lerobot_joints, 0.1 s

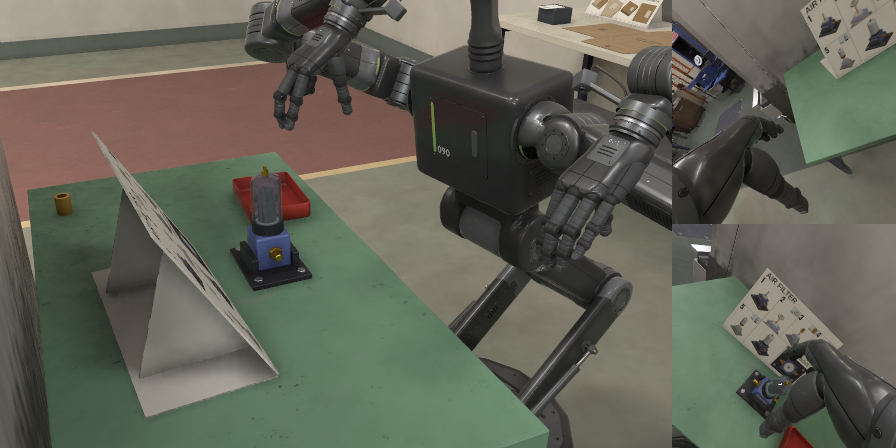R joints 122 14 -66 101 -100 112 -98, 436 7 298, 0 0 -100, 100 0 0, 96, tips 15 -12 123, 24 105 124, 6 106 125, -10 40 67, -22 39 62. L joints 18 80 44 115 89 -108 19, 351 460 239, 0 0 -100, -100 0 0, 96, tips 15 12 123, 21 -106 124, 4 -106 125, -13 -107 122, -28 -104 102. Torso joints 184. Base. Camera 1032 918 652, -51 -73 -45, -82 57 0
{"right_j1.pos": 122.4, "right_j2.pos": 14.3, "right_j3.pos": -66.3, "right_j4.pos": 100.7, "right_j5.pos": -100.2, "right_j6.pos": 112.0, "right_j7.pos": -98.3, "right_grip.pos": 100, "right_thumb_x.pos": 15.1, "right_thumb_y.pos": -12.3, "right_thumb_z.pos": 123.0, "right_index_x.pos": 23.9, "right_index_y.pos": 105.3, "right_index_z.pos": 124.4, "right_middle_x.pos": 5.9, "right_middle_y.pos": 106.3, "right_middle_z.pos": 125.3, "right_ring_x.pos": -10.4, "right_ring_y.pos": 39.9, "right_ring_z.pos": 66.8, "right_little_x.pos": -21.9, "right_little_y.pos": 38.7, "right_little_z.pos": 61.8, "left_j1.pos": 18.0, "left_j2.pos": 80.1, "left_j3.pos": 43.9, "left_j4.pos": 115.2, "left_j5.pos": 88.5, "left_j6.pos": -107.5, "left_j7.pos": 19.2, "left_grip.pos": 100, "left_thumb_x.pos": 15.0, "left_thumb_y.pos": 12.0, "left_thumb_z.pos": 123.1, "left_index_x.pos": 21.1, "left_index_y.pos": -105.6, "left_index_z.pos": 124.2, "left_middle_x.pos": 4.0, "left_middle_y.pos": -106.2, "left_middle_z.pos": 125.3, "left_ring_x.pos": -12.6, "left_ring_y.pos": -106.9, "left_ring_z.pos": 121.5, "left_little_x.pos": -28.2, "left_little_y.pos": -104.4, "left_little_z.pos": 102.2, "t1.pos": 184.1, "forward.pos": 0.0, "left.pos": 0.0, "turn_left.pos": 0.0}

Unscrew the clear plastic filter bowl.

{"right_j1.pos": 124.9, "right_j2.pos": 13.8, "right_j3.pos": -70.0, "right_j4.pos": 99.6, "right_j5.pos": -98.8, "right_j6.pos": 113.2, "right_j7.pos": -91.7, "right_grip.pos": 93, "right_thumb_x.pos": 15.1, "right_thumb_y.pos": -3.3, "right_thumb_z.pos": 124.0, "right_index_x.pos": 23.9, "right_index_y.pos": 93.3, "right_index_z.pos": 125.4, "right_middle_x.pos": 5.9, "right_middle_y.pos": 97.3, "right_middle_z.pos": 125.3, "right_ring_x.pos": -10.4, "right_ring_y.pos": 39.9, "right_ring_z.pos": 66.6, "right_little_x.pos": -20.6, "right_little_y.pos": 38.6, "right_little_z.pos": 59.7, "left_j1.pos": 18.1, "left_j2.pos": 80.3, "left_j3.pos": 44.0, "left_j4.pos": 115.2, "left_j5.pos": 88.7, "left_j6.pos": -107.6, "left_j7.pos": 19.2, "left_grip.pos": 95, "left_thumb_x.pos": 15.0, "left_thumb_y.pos": 4.0, "left_thumb_z.pos": 124.1, "left_index_x.pos": 21.1, "left_index_y.pos": -97.6, "left_index_z.pos": 125.2, "left_middle_x.pos": 4.0, "left_middle_y.pos": -97.2, "left_middle_z.pos": 125.3, "left_ring_x.pos": -12.6, "left_ring_y.pos": -97.9, "left_ring_z.pos": 121.5, "left_little_x.pos": -28.1, "left_little_y.pos": -98.4, "left_little_z.pos": 105.2, "t1.pos": 183.4, "forward.pos": 0.0, "left.pos": 0.0, "turn_left.pos": 0.0}
